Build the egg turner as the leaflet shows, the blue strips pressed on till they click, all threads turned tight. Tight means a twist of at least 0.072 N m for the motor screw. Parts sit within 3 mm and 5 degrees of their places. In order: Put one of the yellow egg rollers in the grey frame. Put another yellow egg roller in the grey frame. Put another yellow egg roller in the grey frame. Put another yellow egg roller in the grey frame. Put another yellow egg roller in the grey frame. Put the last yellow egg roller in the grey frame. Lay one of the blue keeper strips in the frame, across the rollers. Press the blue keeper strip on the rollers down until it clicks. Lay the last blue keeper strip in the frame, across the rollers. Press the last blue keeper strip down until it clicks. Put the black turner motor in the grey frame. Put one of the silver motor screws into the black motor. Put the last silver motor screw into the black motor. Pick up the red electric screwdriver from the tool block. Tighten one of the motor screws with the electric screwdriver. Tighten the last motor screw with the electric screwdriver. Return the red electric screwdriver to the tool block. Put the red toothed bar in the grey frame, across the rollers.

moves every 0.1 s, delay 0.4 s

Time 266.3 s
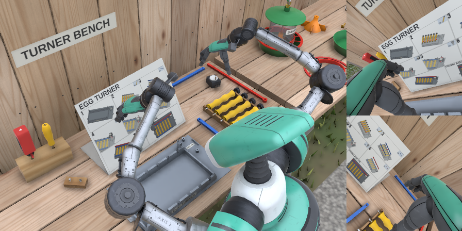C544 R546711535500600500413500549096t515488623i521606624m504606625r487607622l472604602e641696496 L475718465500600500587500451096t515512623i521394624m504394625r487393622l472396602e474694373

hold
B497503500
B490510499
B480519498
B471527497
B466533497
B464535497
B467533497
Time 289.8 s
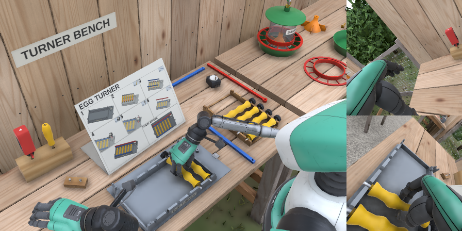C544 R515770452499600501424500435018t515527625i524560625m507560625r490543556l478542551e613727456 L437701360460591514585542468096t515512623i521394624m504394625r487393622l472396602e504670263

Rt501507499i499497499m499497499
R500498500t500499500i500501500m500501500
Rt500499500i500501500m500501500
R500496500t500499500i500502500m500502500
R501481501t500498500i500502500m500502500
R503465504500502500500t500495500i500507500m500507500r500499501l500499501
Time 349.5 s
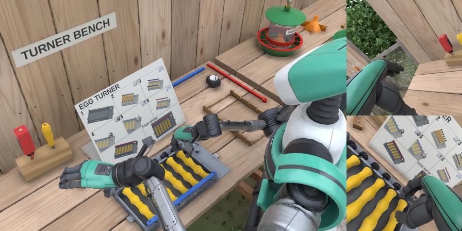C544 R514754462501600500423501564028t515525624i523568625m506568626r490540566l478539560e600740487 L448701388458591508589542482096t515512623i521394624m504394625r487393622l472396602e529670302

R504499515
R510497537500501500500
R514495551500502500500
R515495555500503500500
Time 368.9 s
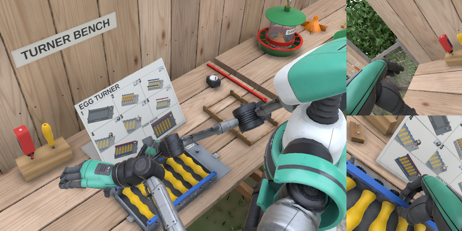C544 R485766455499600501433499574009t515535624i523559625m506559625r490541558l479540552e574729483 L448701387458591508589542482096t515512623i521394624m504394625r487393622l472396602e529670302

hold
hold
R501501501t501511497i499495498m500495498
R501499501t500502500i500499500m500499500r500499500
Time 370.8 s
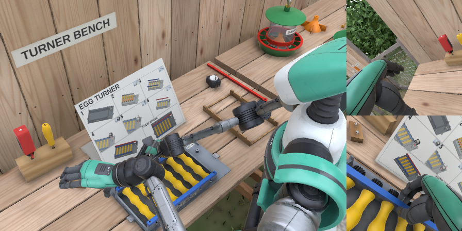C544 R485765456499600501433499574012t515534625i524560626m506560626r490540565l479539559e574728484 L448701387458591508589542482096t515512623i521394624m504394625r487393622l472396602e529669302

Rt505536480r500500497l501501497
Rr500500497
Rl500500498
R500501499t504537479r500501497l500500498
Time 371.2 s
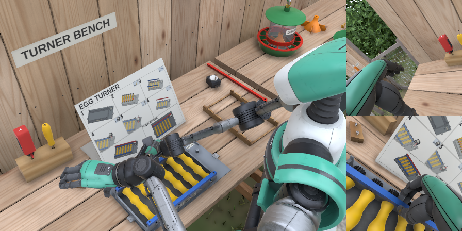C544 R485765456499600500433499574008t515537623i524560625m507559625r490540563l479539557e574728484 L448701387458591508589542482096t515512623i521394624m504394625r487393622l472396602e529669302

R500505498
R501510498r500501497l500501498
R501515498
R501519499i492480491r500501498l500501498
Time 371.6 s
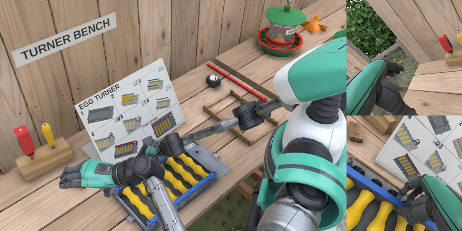C544 R485765456499600501433499574007t516536624i528558625m502558625r490540560l479540554e574728484 L448701387458591508589542482096t515512623i521394624m504394625r487393622l472396602e529669302

R501519498i492482492m503483491
hold
Ri491484493r500501499l500501499
Ri494482492
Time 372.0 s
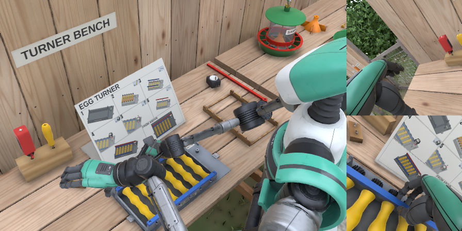C544 R485766456497600501433497574007t515536623i528558624m502558624r490541557l478541552e574729483 L449700387458590508589543482096t515512623i521394624m504394625r487393622l472396602e529669302

hold
R502515500
R503505501
R503495501
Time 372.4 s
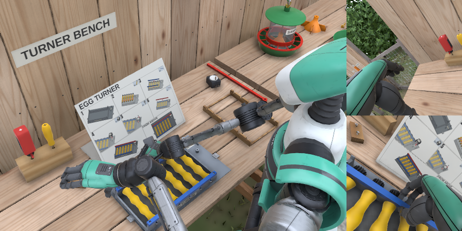C544 R485767456497600501433497574007t513536623i524558625m501558623r490542556l478542551e574729483 L448700387458591508589543482096t515512623i521394624m504394625r487393622l472396602e530669302

R502494501t508536481i500479491
hold
hold
hold
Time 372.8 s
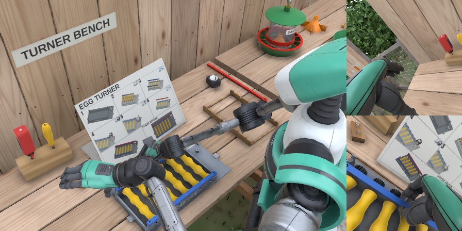C544 R485766455498600501432498574008t513537622i520560625m501559624r490543556l478542551e574729483 L448701387458591508589542482096t515512623i521394624m504394625r487393622l472396602e530669302

hold
hold
hold
R502495500500501500500
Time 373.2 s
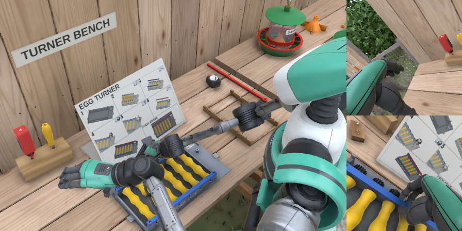C544 R485766455499600500432499574008t514537623i522560625m501559625r490543556l478542551e574729483 L448701387459591508589542482096t515512623i521394624m504394625r487393622l472396602e529669302

Rt503523490i499487495m504487494
R501496500t500504499i500498499m501498499
R501497500t500499500i500501500m499500500
Rt500499500i499501500m498501500
R501491500t500499500i499501500m499501500
R502475501t500498499i499502499m499502499
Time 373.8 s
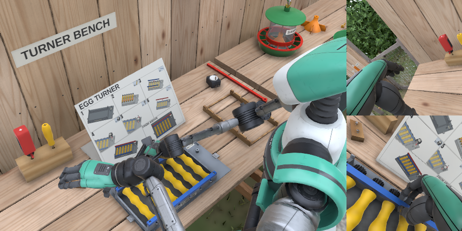C544 R485766456499600501433499574008t514536623i523560625m503560625r490543556l478542551e574729483 L447701387459591508589542482096t515512623i521394624m504394625r487393622l472396602e530669302

R506466508t500491500i500507500m500507500r500499502l500499502e496493511
R517472521500502500500t501486501i501513500m502514500r500499504l500499503
R527484533500503499500t501482501i502516500m503517500r500497505l501498506
R533494540500503499500t501482501i501517500m503519500r500499506l501499504
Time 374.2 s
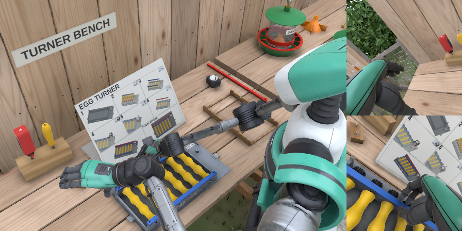C544 R486761456499600500433499574013t514534623i522562625m501562625r490543556l478542551e573728483 L448701387458591508589542482096t515512623i521394624m504394625r487393622l472396602e530669302

R535499542500503499500t500481500i501518500m503518500
R535500542500503499500t500487500i501511500m503511500r500501503l500500502e537500531
R534500541500504500500r500500502e538496531
R533500542500504500500i500501500r500500502l500500502
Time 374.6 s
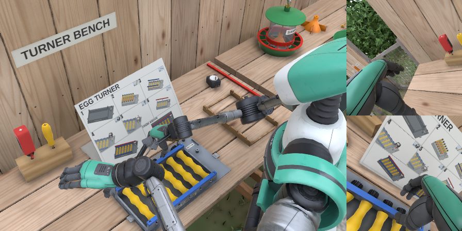C544 R494752466499600501435499576044t515518624i523577625m503578625r490540560l478540555e577728491 L448701387459591508589542482096t515512623i521394624m504394625r487393622l472396602e530670302

R533500542500504499500
R533500543500503499500r500500501
R532500544500503499500
R531500545500504499500l501499501e542477524
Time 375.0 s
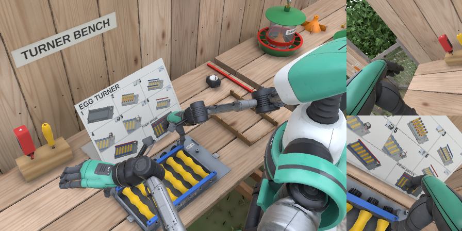C544 R509752484498600501439498579073t515503624i524591625m506591625r490541565l478540558e593728504 L448701387458591508589542482096t515512623i521394624m504394625r487393622l472396602e530670302

R529500546500504500500
R527500547500504500500
R526500548500503499500
R524500549500503499500
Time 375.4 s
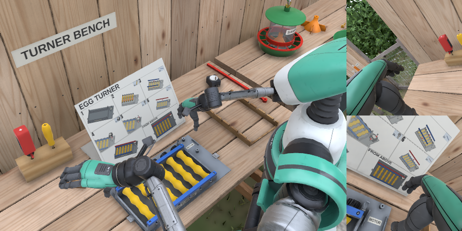C544 R523752503499600500443499582074t515502624i524591625m506592625r490540566l478540559e612723515 L448701387458591508589542482096t515512623i521394624m504394625r487393622l472396602e530670302

R523500550500504500500
R521500551500504500500e522453513
R519500551500504500500e515452511
R516499551501504500500e513475503
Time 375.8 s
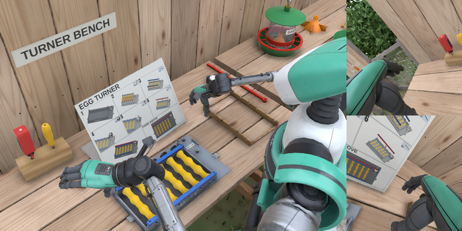C544 R534752523500600500447499585074t515502624i524591625m506592625r490540566l479539560e629709524 L448701387458591508589542482096t515512623i521394624m504394625r487393622l472396602e530669302

R515499552501503499500e512499496
R516500553500504499500e510508494
R515500553500504500500e505504497
R514501552501504500500e501499500
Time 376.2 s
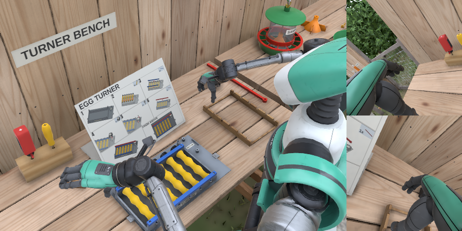C544 R543752548499600500452499588074t515502624i524591625m506592625r490540566l479539560e640688529 L448701387458591508589542482096t515512623i521394624m504394625r487393622l472396602e530670302

R514501552501504500500e496494503
R513499552501503500500
R512506546500503499500
R509519534
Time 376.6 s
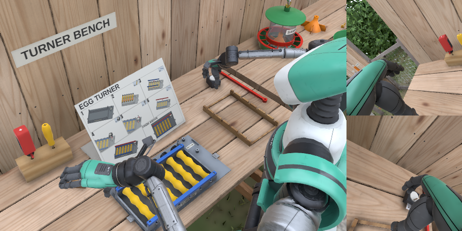C544 R549752568500600500456500590074t515502624i524591625m506592625r490540566l479539560e643690528 L448701387458591508589542482096t515512623i521394624m504394625r487393622l472396602e530669302

R505523521501502500500
R501516508
hold
hold
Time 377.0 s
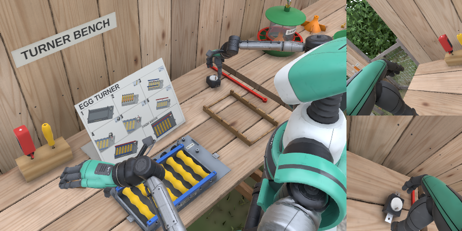C544 R554754589500600500461501592074t515502624i524591625m506592625r490540566l479539560e639686530 L448701387458591508589542482096t515512623i521394624m504394625r487393622l472396602e530669302

hold
hold
hold
R499500499
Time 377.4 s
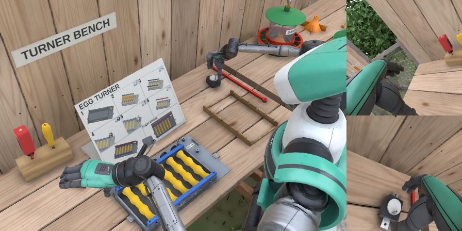C544 R555760593500600500462500592074t515502624i524591625m506592625r490540566l479539560e637692529 L448701387458591508589542482096t515512623i521394624m504394625r487393622l472396602e530669302

hold
R500500499
hold
hold
R499510501500497500500
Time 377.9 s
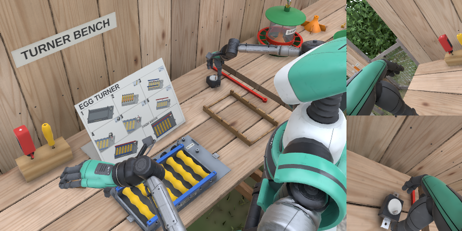C544 R554760593500600500462500592074t515502624i524591625m506592625r490540566l479539560e637692529 L448701387458591508589542482096t515512623i521394624m504394625r487393622l472396602e530669302

R498520501500495500500
R497524501500495500500
R497522501500495500500
R498514501
R499504500500499501500
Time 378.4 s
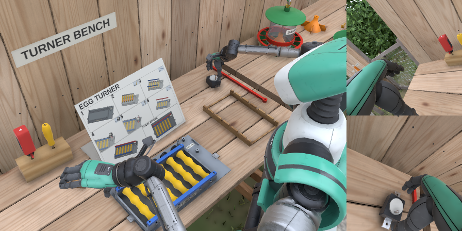C544 R554764593500600500458500591074t515502624i524591625m506592625r490540566l479539560e636695529 L448701387458591508589542482096t515512623i521394624m504394625r487393622l472396602e530669302

hold
hold
hold
hold
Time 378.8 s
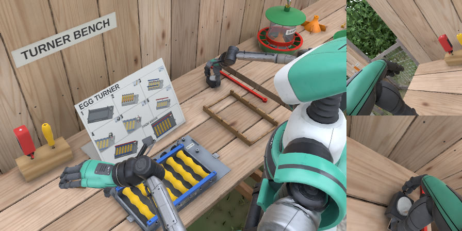C544 R553770593500600500454500589074t515502624i524591625m506592625r490540566l479539560e634700527 L448701387458591508589542482096t515512623i521394624m504394625r487393622l472396602e530669302

R501500501
hold
R501499501
hold
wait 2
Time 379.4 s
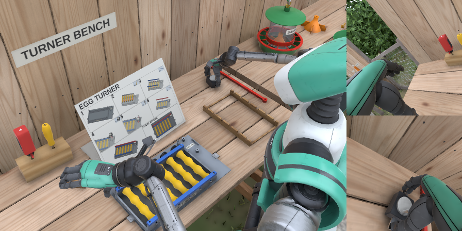C544 R553770593500600500454500589074t515502624i524591625m506592625r490540566l479539560e635699527 L448701387458591508589542482096t515512623i521394624m504394625r487393622l472396602e530669302

Rt500506500i500495500m500495500
hold
Ri500495500m500495500
Rt500505500i500495500m500495500
Rt500505500i500495500m500495500
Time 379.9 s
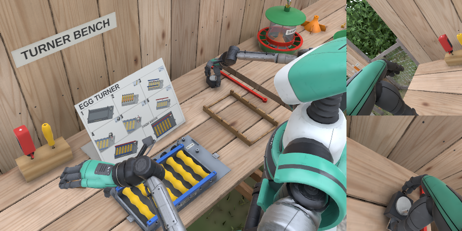C544 R554770594499600500454500589072t515504624i524590625m506591625r490540566l479539560e635699527 L448701387458591508589542482096t515512623i521394624m504394625r487393622l472396602e530669302

Rt500505500i500495500m500495500
Rt500499500i500495500m500495500
Rt500498500i500495500m500495500
Ri500501500m500495500
